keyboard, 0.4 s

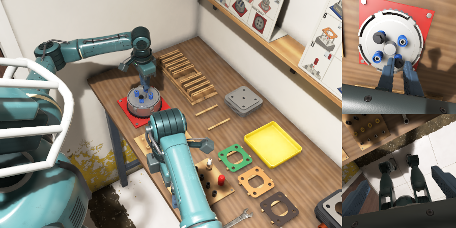R -9 759 454, 0 100 0, 32 0 -95, 110. L -101 950 983, 0 100 1, -48 0 88, 17. Base. Camera 1047, 0 75 66, 100 0 0

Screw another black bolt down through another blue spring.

L> q1 x17
